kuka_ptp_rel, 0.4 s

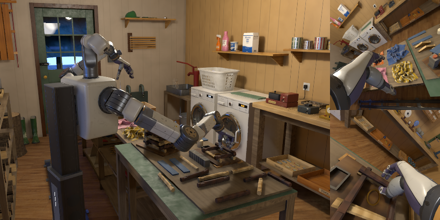R joints 52 31 -44 68 29 -66 39, 724 -292 70, 1 1 -100, 97 -24 1, 29, tips 15 25 124, 24 69 125, 6 69 125, -10 41 61, -22 40 56. L joints 106 76 -68 110 -94 93 -147, 480 380 436, 0 0 -100, -100 0 0, 96, tips 15 12 123, 21 -106 124, 4 -106 125, -13 -107 122, -28 -104 102. Torso joints 754. Base. Camera -593 -1330 685, 62 75 -23, 77 -64 0

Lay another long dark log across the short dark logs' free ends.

R: PTP_REL {A1 0.81, A2 3.03, A3 -0.32, A4 4.17, A5 3.60, A6 -1.80, A7 -2.05}
R: GRIP(29.0)
R: SET_ring({ring_x 0.1, ring_y -0.2, ring_z 2.8})
L: PTP_REL {A1 0.21, A2 -0.14, A3 0.11, A4 -0.07, A5 0.08, A6 0.28, A7 0.05}
SET_torso({t1 -1.5})
